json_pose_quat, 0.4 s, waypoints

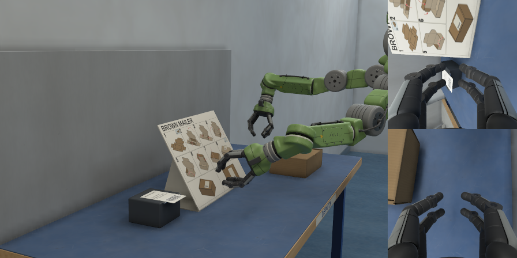R 674 -146 962, 8 43 -90, 100 0 9, 33, tips 19 -24 147, 18 25 146, -18 24 146, -18 -24 147. L 557 633 973, 87 1 -50, -50 0 -87, 25, tips 18 21 147, 18 -21 146, -18 -21 146, -18 21 147. Base. Camera 86 1960 1350, 39 -90 -17, -92 -40 0
{"right": {"position": [0.674, -0.146, 0.962], "rotation": [0.124, -0.681, -0.698, -0.185], "gripper": 0.033, "thumb": [0.019, -0.024, 0.147], "index": [0.018, 0.025, 0.146], "middle": [-0.018, 0.024, 0.146], "ring": [-0.018, -0.024, 0.147]}, "left": {"position": [0.557, 0.633, 0.973], "rotation": [0.356, -0.613, 0.611, -0.352], "gripper": 0.025, "thumb": [0.018, 0.021, 0.147], "index": [0.018, -0.021, 0.146], "middle": [-0.018, -0.021, 0.146], "ring": [-0.018, 0.021, 0.147]}, "base": [0.000, 0.000, 0.000]}

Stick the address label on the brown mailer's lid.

{"right": {"position": [0.675, -0.140, 0.962], "rotation": [0.123, -0.681, -0.698, -0.182], "gripper": 0.034, "thumb": [0.019, -0.025, 0.147], "middle": [-0.018, 0.025, 0.147], "ring": [-0.018, -0.025, 0.147]}, "left": {"position": [0.558, 0.640, 0.968], "rotation": [0.354, -0.614, 0.610, -0.354], "thumb": [0.018, 0.020, 0.147], "index": [0.018, -0.020, 0.146]}, "base": [0.021, 0.089, -0.042]}
